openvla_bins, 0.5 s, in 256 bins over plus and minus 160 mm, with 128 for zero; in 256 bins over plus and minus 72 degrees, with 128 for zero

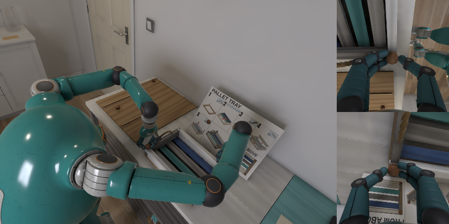R 270 248 946, -10 76 65, -81 -44 40, 22, tips 0 -20 146, 12 18 146, -12 20 147. L -101 165 984, -10 75 66, -78 35 -52, 22, tips 0 20 145, 12 -19 146, -12 -19 147. Base. Camera 1683, 10 -75 -66

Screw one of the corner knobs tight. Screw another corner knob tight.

128 127 129 134 85 90 69 128 123 128 128 132 128 128 131 128 130 128 128 138 56 65 70 128 132 128 128 123 128 128 124 128 128 128 128
